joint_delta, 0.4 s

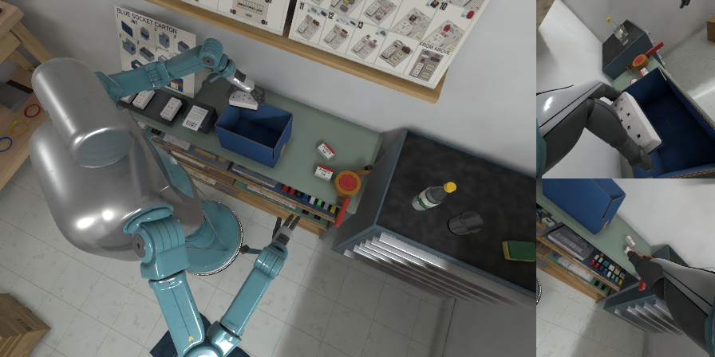R joints -42 63 28 132 63 -57 1, 298 -369 1051, -8 -4 -100, 90 42 -9, 30, tips 56 104 74, 27 144 97, 4 153 102. L joints 42 30 -30 108 53 -87 -2, 475 145 1129, -1 1 -100, -69 72 2, 96, tips 15 20 119, 21 -114 121, 4 -109 124. Torso joints 478. Base. Camera 201 -465 2072, 17 29 -94, 84 -54 -1

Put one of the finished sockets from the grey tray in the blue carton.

R499499501501500500499501t500500500m500500500 L561403439306522574338500t500486505i500506502m500500500 B500500500
